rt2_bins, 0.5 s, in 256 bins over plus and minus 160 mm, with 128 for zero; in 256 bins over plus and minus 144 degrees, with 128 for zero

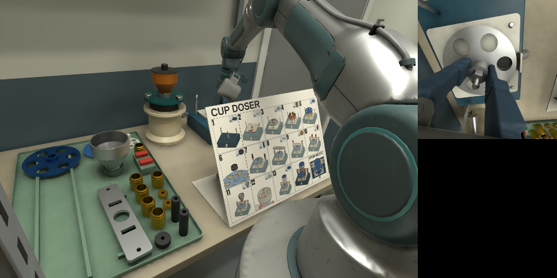R 704 -292 94, 0 -1 -100, -90 43 0, 33. Base. Camera 1 275 483, 70 -50 -50, -54 -84 8

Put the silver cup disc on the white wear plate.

0 128 128 132 128 128 128 130 128 128 128
